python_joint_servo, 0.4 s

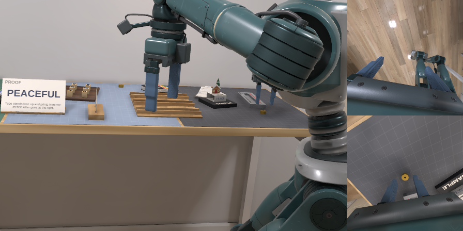R joints 80 124 -103 134 -100 71 -99, 172 -463 870, -1 0 -100, 94 33 0, 42. L joints 57 96 -37 133 -73 102 -140, 276 366 1044, 0 0 -100, 0 -100 0, 110. Torso joints 381. Base. Camera -15 1167 1264, 30 -91 -29, -94 -34 8
right.servo_j([1.388, 2.172, -1.789, 2.334, -1.752, 1.238, -1.732])
right.gripper.move(0.042)
left.servo_j([0.999, 1.681, -0.645, 2.318, -1.280, 1.788, -2.445])
left.gripper.move(0.110)
torso.move(0.381)
base.move(0.000, 0.000, 0.000)

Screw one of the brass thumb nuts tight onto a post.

right.servo_j([1.372, 2.143, -1.848, 2.300, -1.792, 1.175, -1.727])
right.gripper.move(0.036)
